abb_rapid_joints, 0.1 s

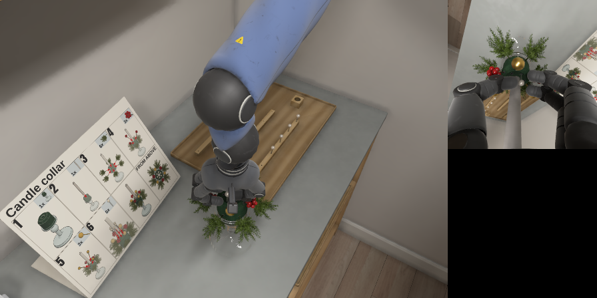R joints 102 28 -125 118 -70 -16 145, 671 -185 218, 19 -20 -96, 84 55 5, 15, tips 0 -20 159, 15 18 160, -15 18 160. Torso joints 920. Base. Camera 400 226 898, 38 -57 -73, -83 -56 0
MoveAbsJ [101.8,28.2,-125.3,118.3,-70.2,-16.2,144.9], vmax, fine, tool0;
g_MoveTo 15.0;
Set_thumb [0.0,-19.6,158.9];
Set_index [15.2,17.8,160.0];
Set_middle [-15.2,18.1,160.2];
Set_torso [919.7];
Set_base [0.0,0.0,0.0];

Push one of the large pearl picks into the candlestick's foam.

MoveAbsJ [102.0,28.3,-124.2,117.6,-71.3,-12.5,147.9], vmax, fine, tool0;
g_MoveTo 15.1;
Set_thumb [0.0,-19.3,158.6];
Set_index [15.2,17.2,159.9];
Set_middle [-15.2,17.8,160.2];
